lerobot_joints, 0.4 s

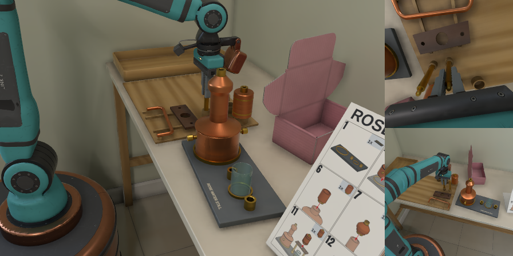R joints 5 -4 113 0 70 -12, 602 -45 88, 0 0 -100, -14 99 0, 13. Camera 324 -1004 531, 21 84 -49, 97 -23 2
{"j1.pos": 4.6, "j2.pos": -3.5, "j3.pos": 113.2, "j4.pos": -0.3, "j5.pos": 70.2, "j6.pos": -12.4, "grip.pos": 12}

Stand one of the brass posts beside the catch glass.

{"j1.pos": 4.6, "j2.pos": -4.5, "j3.pos": 109.6, "j4.pos": -0.3, "j5.pos": 74.8, "j6.pos": -12.3, "grip.pos": 0}
